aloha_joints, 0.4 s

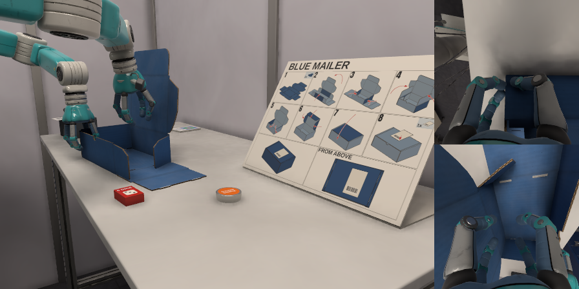R joints 79 26 -72 78 -106 75 112, 538 -33 125, 21 13 -97, -71 70 -6, 48, tips 0 -31 123, 30 0 123, 0 31 123, -31 0 123. L joints 71 39 -84 101 -105 71 133, 414 109 31, 2 -8 -100, 58 81 -5, 16, tips 0 17 118, 10 0 116, 0 -12 117, -14 0 118. Torso joints 521. Base. Camera 247 -930 244, 50 84 -21, 85 -52 -2
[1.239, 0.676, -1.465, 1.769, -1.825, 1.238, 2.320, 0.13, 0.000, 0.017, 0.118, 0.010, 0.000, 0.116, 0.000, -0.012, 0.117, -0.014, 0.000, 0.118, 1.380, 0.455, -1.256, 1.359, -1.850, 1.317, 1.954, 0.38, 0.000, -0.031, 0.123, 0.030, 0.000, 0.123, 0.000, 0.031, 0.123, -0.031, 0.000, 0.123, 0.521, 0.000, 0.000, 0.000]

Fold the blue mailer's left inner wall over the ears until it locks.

[1.239, 0.676, -1.466, 1.769, -1.825, 1.239, 2.321, 0.00, 0.000, 0.003, 0.110, 0.008, 0.006, 0.115, 0.000, -0.003, 0.111, -0.002, 0.006, 0.111, 1.368, 0.380, -1.212, 1.280, -1.788, 1.265, 1.855, 0.24, 0.000, -0.021, 0.123, 0.020, 0.000, 0.123, 0.000, 0.022, 0.123, -0.020, 0.000, 0.123, 0.521, 0.000, 0.000, 0.000]
